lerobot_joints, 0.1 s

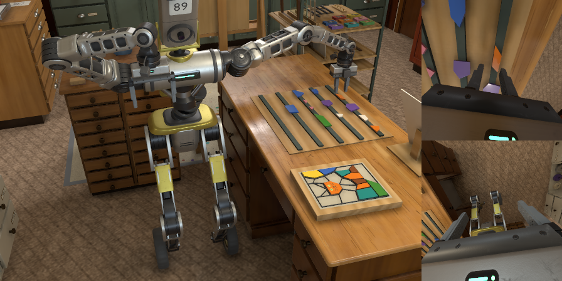R joints 136 39 -97 110 -48 99 -107, 317 -126 352, 0 0 -100, 0 -100 0, 110. L joints 46 111 -139 42 2 63 68, -103 757 63, 1 -1 -100, 9 100 -1, 35. Torso joints 345. Base. Camera 1485 -180 931, -83 16 -54, 22 97 -5
{"right_j1.pos": 136.4, "right_j2.pos": 38.6, "right_j3.pos": -96.6, "right_j4.pos": 110.4, "right_j5.pos": -48.1, "right_j6.pos": 98.5, "right_j7.pos": -107.1, "right_grip.pos": 100, "left_j1.pos": 45.7, "left_j2.pos": 111.4, "left_j3.pos": -138.9, "left_j4.pos": 41.8, "left_j5.pos": 1.5, "left_j6.pos": 63.4, "left_j7.pos": 68.3, "left_grip.pos": 32, "t1.pos": 344.8, "forward.pos": 0.0, "left.pos": 0.0, "turn_left.pos": 0.0}

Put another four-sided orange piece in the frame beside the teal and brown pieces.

{"right_j1.pos": 136.4, "right_j2.pos": 38.6, "right_j3.pos": -96.6, "right_j4.pos": 110.5, "right_j5.pos": -48.2, "right_j6.pos": 98.5, "right_j7.pos": -107.1, "right_grip.pos": 100, "left_j1.pos": 57.4, "left_j2.pos": 110.9, "left_j3.pos": -146.6, "left_j4.pos": 34.7, "left_j5.pos": -2.8, "left_j6.pos": 66.5, "left_j7.pos": 69.7, "left_grip.pos": 32, "t1.pos": 344.9, "forward.pos": 0.0, "left.pos": 0.0, "turn_left.pos": 0.0}
